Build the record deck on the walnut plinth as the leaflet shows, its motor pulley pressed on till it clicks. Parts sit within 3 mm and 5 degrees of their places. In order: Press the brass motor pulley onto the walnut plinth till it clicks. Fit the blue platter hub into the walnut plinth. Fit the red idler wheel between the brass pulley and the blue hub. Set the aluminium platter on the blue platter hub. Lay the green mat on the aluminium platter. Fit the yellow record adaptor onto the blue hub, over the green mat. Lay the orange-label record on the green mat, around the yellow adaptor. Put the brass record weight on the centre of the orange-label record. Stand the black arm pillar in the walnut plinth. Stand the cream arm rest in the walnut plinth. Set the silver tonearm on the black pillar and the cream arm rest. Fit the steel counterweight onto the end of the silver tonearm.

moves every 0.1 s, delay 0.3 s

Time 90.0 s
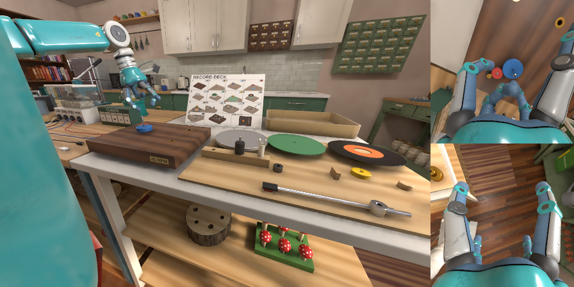C523 R628495232541587528524519405126t500427623i572500623m500572623r428500623e613478152 L436515391519597516579495438071t500602603i527500624m500517579r471500624e383479325 E547523

R499489520 L524463488509499503500
R498492515502500500500 L520469489508499503500
R499492512502500500500 L516474492509499503500
R499494510 L511480494508499503500
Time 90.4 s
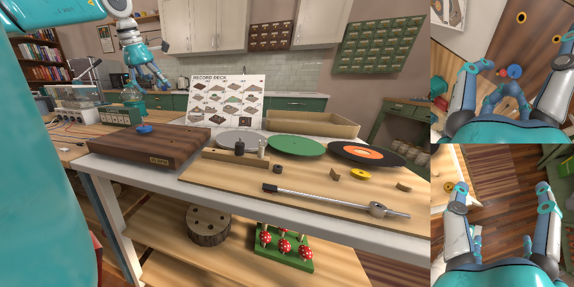C523 R628491243540586532524524406126t500427623i572500623m500572623r428500623e615477162 L448499385512592536580513441071t500602603i527500624m500517579r471500624e385472327 E547523

R499495507501500500500 L508486495506499503500
L504493497
hold
hold
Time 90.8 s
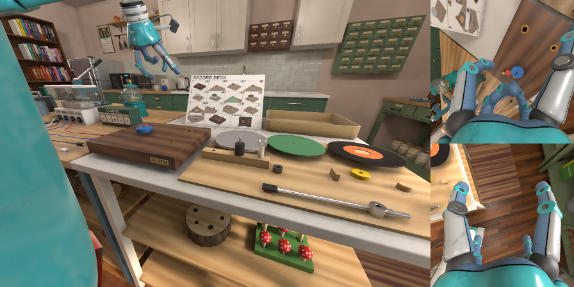C523 R628488248540585534524525406126t500427623i572500623m500572623r428500623e616477166 L454489382508588547580523444071t500602603i527500624m500517579r471500624e387466329 E547523

L499499500
B499500501
B493500509
B482500525
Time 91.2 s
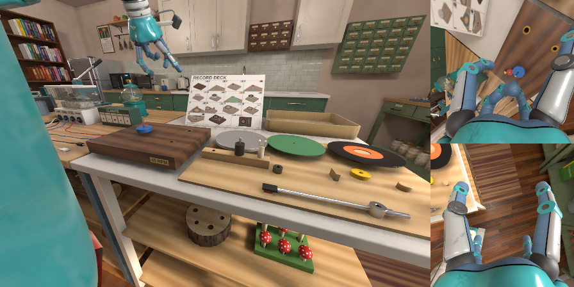C523 R628488249540585534524526407126t500427623i572500623m500572623r428500623e616476167 L455488382506587549580525445071t500602603i527500624m500517579r471500624e388465329 E547523

R496497498501499500500 L496498497 B470499542
R496496498 L494497496 B460500555
R498498500 B454501565
B452501574
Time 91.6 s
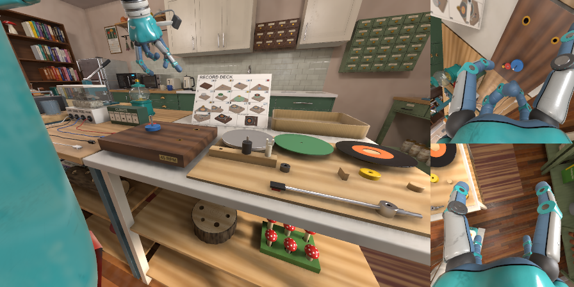C523 R627488249540585535525527407126t500427623i572500623m500572623r428500623e615476166 L455488382506587549580525445071t500602603i527500624m500517579r471500624e387465329 E547523

B454501579
L499499500 B460503574
B468504567
B479504555
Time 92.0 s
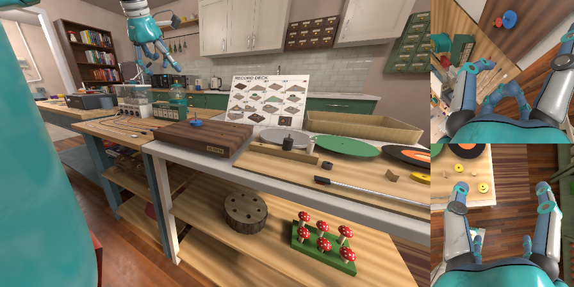C523 R628488249540585535525527407126t500427623i572500623m500572623r428500623e617477166 L454488382506587549580525445071t500602603i527500624m500517579r471500624e392465333 E547523

L502499501 B493504539
B507505527
R502500501 L503500502500500500500 B520504523
L502500501 B533504524
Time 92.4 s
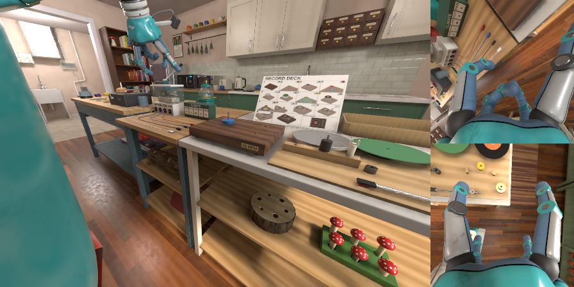C523 R628488249540584535525527407126t500427623i572500623m500572623r428500623e616477165 L454488382506587549580525445071t500602603i527500624m500517579r471500624e390466331 E547523

B544504526
B552504534
B558504541
B560505544
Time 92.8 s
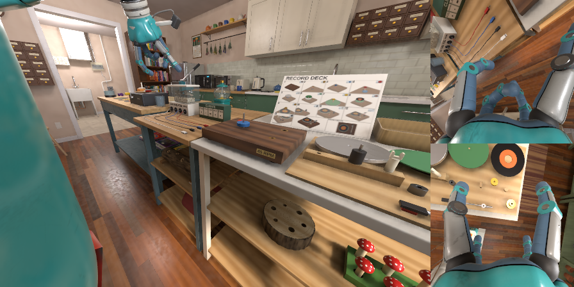C523 R627487249540584535525527407126t500427623i572500623m500572623r428500623e616477167 L455488382507587549580525445071t500602603i527500624m500517579r471500624e388466329 E547523

B558506542
B553506535
B545507522
B535508509
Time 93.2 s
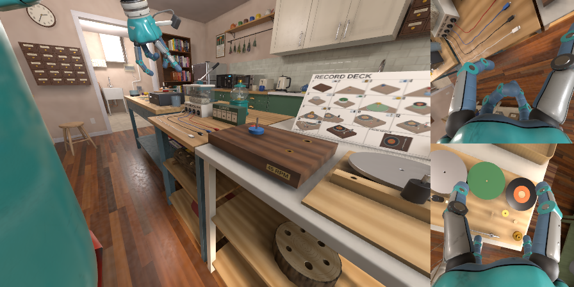C523 R628488249540585535525527407126t500427623i572500623m500572623r428500623e612477161 L454488382506587549580525445071t500602603i527500624m500517579r471500624e388465329 E547523

R499498497 L499498498 B523509498
B510510486
hold
hold
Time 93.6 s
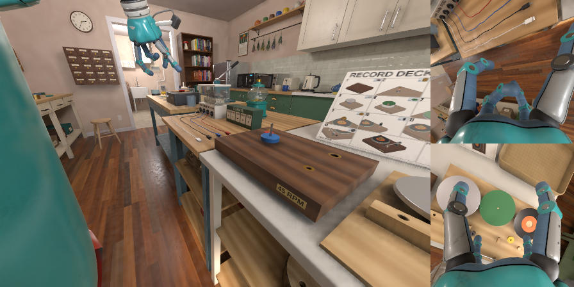C523 R628488249540585535525527407126t500427623i572500623m500572623r428500623e614476165 L454488382506587549580525445071t500602603i527500624m500517579r471500624e387465328 E547523

hold
hold
hold
hold
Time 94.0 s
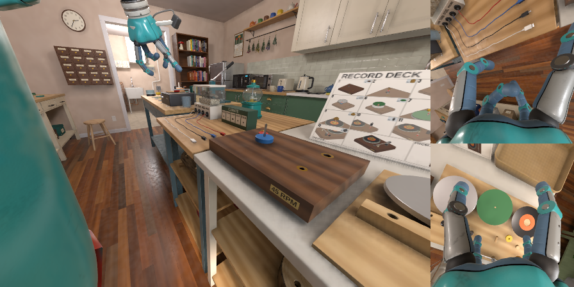C523 R628488249540585535525527407126t500427623i572500623m500572623r428500623e616477166 L455488382507587549580525445071t500602603i527500624m500517579r471500624e388465329 E547523

hold
hold
hold
R499501499 L500501499e502505502 B500500500
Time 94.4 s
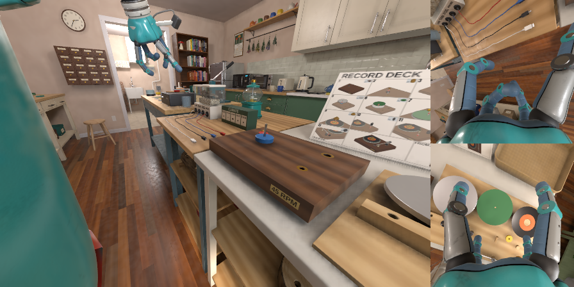C523 R628488249540585535525527407126t500427623i572500623m500572623r428500623e616477166 L455488382506587549580525445071t500602603i527500624m500517579r471500624e388465329 E547523

R499508500e501503497 L500508500e502517504
R499516500e501508495 L499516500e503529505
R501522500e501513495 L500522500e503534505
R501522500e501515496 L501522500e503531504
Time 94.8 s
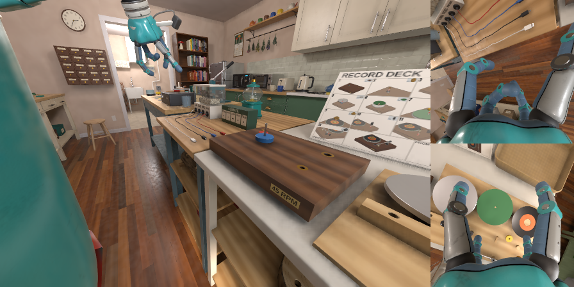C523 R628488249540585535525527407126t500427623i572500623m500572623r428500623e616476166 L455488382506587549580525446071t500602603i527500624m500517579r471500624e388465329 E547523

R499519499e501515498 L500519499e503527503
R499518499e502515498 L499518499e503527503
R500518500e502517499 L500518500e503529504
R499514500e502516501 L500514500e504527504
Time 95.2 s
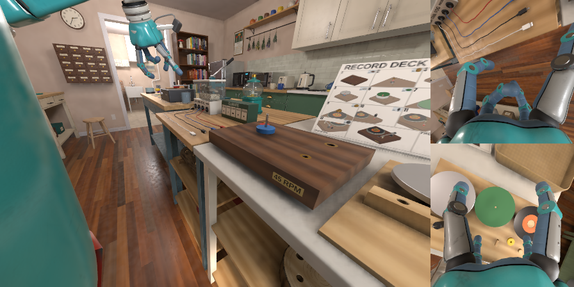C523 R628490249540585535525527407126t500427623i572500623m500572623r428500623e616474164 L455490382506587549580525446071t500602603i527500624m500517579r471500624e389472331 E547523

Re501510502 L499506499e503517502
Le502508502
hold
hold
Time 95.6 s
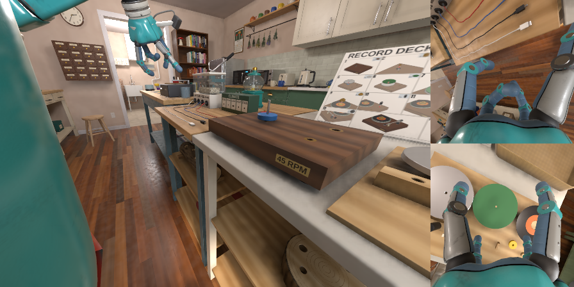C523 R627488249540585535525527407126t500427623i572500623m500572623r428500623e616470163 L455487382506587549580525446071t500602603i527500624m500517579r471500624e390473332 E547523

hold
hold
E489500
E464500
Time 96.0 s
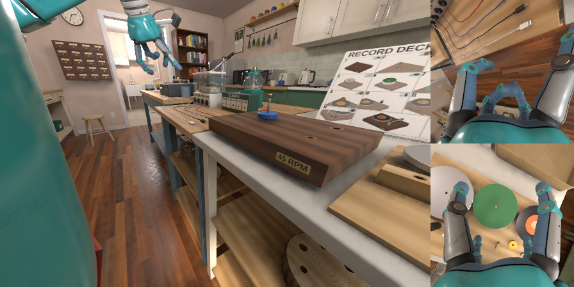C523 R628487249540585535525527407126t500427623i572500623m500572623r428500623e617471164 L454487382506587549580525446071t500602603i527500624m500517579r471500624e391475333 E547523

E431500
E400500
E376500
R500499499 E366500
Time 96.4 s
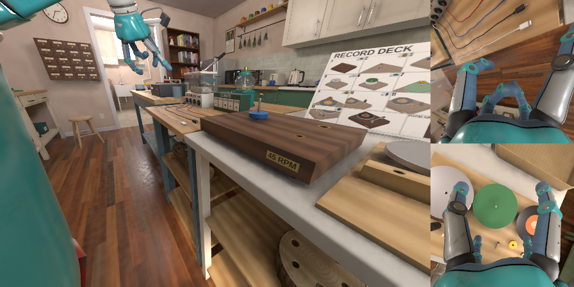C523 R624487265535585540537527411126t500427623i572500623m500572623r428500623e624471180 L435487375500587550586525456071t500602603i527500624m500517579r471500624e378475319 E539523

E370500
E390500
E421500
E455500
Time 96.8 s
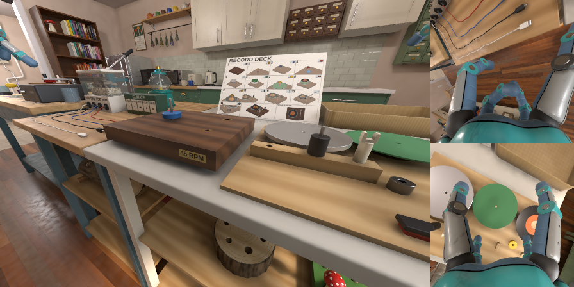C523 R586487326509585553578527443126t500427623i572500623m500572623r428500623e630471253 L367487321474587542597525508071t500602603i527500624m500517579r471500624e348475243 E508523

hold
hold
hold
hold
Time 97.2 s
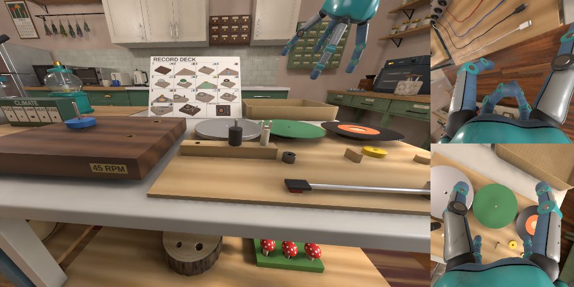C523 R556487346494585553590527466126t500427623i572500623m500572623r428500623e619471288 L347487283464587534591525534071t500602603i527500624m500517579r471500624e350475203 E492523

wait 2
Rt500499499i501500499m500501499r499500499
Rt500491496i509500496m500509496r491500496
Rt500480488i521500488m500521488r479500488
Rt500473480i528500480m500528480r472500480
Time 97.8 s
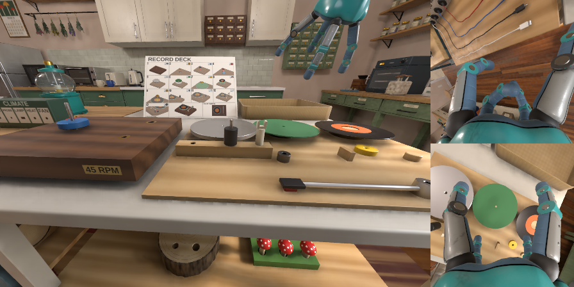C523 R555487347494585553591527467126t500427623i573500623m500573623r427500623e618471289 L346487282463587533591525534071t500602603i527500624m500517579r471500624e350475201 E492523

Rt500477481i524500480m500524480r476500480
hold
hold
Rt500497496
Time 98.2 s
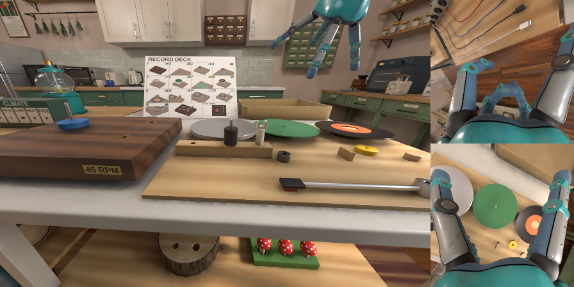C523 R555487347494585553591527467126t500400605i598500606m500598606r402500606e618471289 L346487282463587533591525534071t500602603i527500624m500517579r471500624e350475201 E492523

hold
hold
Re500501500 Le499510506
Le499519510
Le500520514
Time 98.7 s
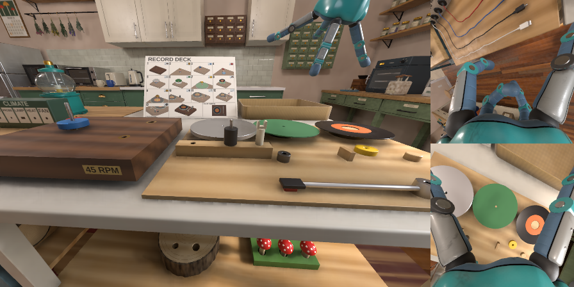C523 R555487347494585553591527467126t500396600i603500602m500603602r397500602e618471289 L346487282463587533591525534071t500602603i527500624m500517579r471500624e350475201 E492523

L501498500e500520514
L501499500e501515513
Le500509505
hold
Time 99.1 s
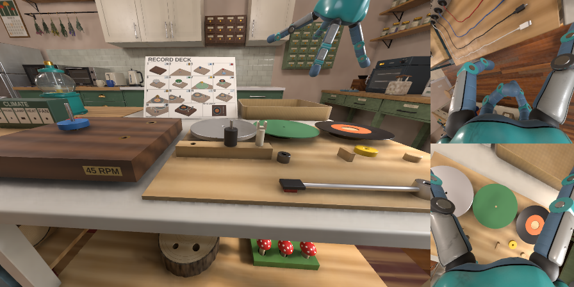C523 R555488347494585553591527467126t500396601i603500602m500603602r397500602e618471289 L346488281463587533591525535071t500602603i527500624m500517579r471500624e350481205 E492523

hold
hold
hold
R499499499499499500500t500502502i497500503m500497503r503500503 L505499505500502499500t500486512i527500500m500486524r475500500e499492498
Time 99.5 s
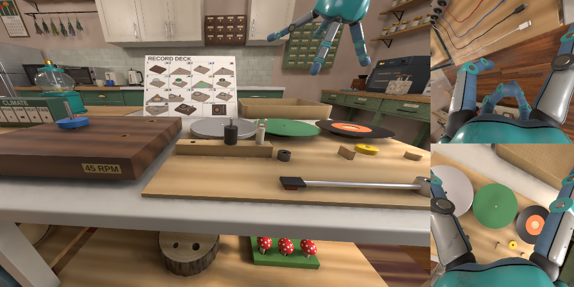C523 R555487347494585553591527467126t500396601i603500602m500603602r397500602e618471289 L346487282463587533590525535071t500602603i527500624m500517579r471500624e350485208 E492523

R497500500499497501500t500510508i490500508m500490508r510500508 L510500511499503498500t500465520i536500500m500443545r466500500e499478499
R496501501499495501500i491500507m500491507r509500507e501498499 L516501517498503497500t500470518i536500499m500418540r465500499e499471502
R495501500498494501500i496500503m500495503r505500503e500501500 L522502523499504497500t500481508m500435521r479500498e500471510
R494503501498494501500m500500499r500500499 L526503528500506496500m500457500e500474514
